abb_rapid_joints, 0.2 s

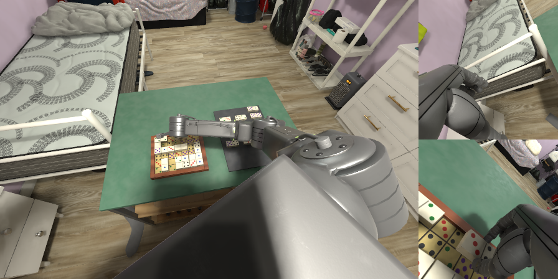R joints 36 32 -60 92 11 -78 79, 544 -177 791, -1 0 -100, 91 -42 -1, 14, tips 13 20 104, 13 57 106, 5 38 53, -8 35 47, -19 35 43. L joints -55 89 75 126 80 -76 36, 434 365 1134, 0 0 -100, -100 0 0, 81, tips 13 10 103, 18 -89 104, 3 -90 105, -11 -90 102, -24 -88 86. Torso joints 759. Base. Head -35 57. Camera 111 -39 1416, 45 -31 -84, -57 -82 0
T_ROB_R: MoveAbsJ [36.2,32.1,-60.2,91.5,10.8,-77.7,78.6], vmax, fine, tool0;
T_ROB_R: g_MoveTo 14.5;
T_ROB_R: Set_thumb [12.8,20.2,104.4];
T_ROB_R: Set_index [13.1,57.0,105.6];
T_ROB_R: Set_middle [5.5,37.6,52.6];
T_ROB_R: Set_ring [-8.4,35.5,47.0];
T_ROB_R: Set_little [-18.5,35.2,42.5];
T_ROB_L: MoveAbsJ [-55.2,89.0,74.7,125.5,79.6,-75.8,35.8], vmax, fine, tool0;
T_ROB_L: g_MoveTo 80.6;
T_ROB_L: Set_thumb [12.7,10.4,103.3];
T_ROB_L: Set_index [17.7,-89.0,104.2];
T_ROB_L: Set_middle [3.4,-89.5,105.2];
T_ROB_L: Set_ring [-10.5,-90.1,102.1];
T_ROB_L: Set_little [-23.7,-87.9,85.7];
Set_torso [759.3];
Set_base [0.0,0.0,0.0];
Set_head [-34.7,56.9];

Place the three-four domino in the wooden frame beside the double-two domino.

T_ROB_R: MoveAbsJ [39.3,24.5,-61.0,80.4,9.3,-74.3,77.7], vmax, fine, tool0;
T_ROB_R: g_MoveTo 0.0;
T_ROB_R: Set_thumb [13.5,30.6,102.2];
T_ROB_R: Set_index [14.5,45.6,102.8];
T_ROB_R: Set_middle [5.5,37.6,52.5];
T_ROB_R: Set_ring [-8.5,34.8,47.6];
T_ROB_R: Set_little [-18.3,35.2,42.5];
T_ROB_L: MoveAbsJ [-55.2,88.9,74.8,125.6,79.7,-75.9,35.8], vmax, fine, tool0;
Set_base [0.0,0.1,0.0];
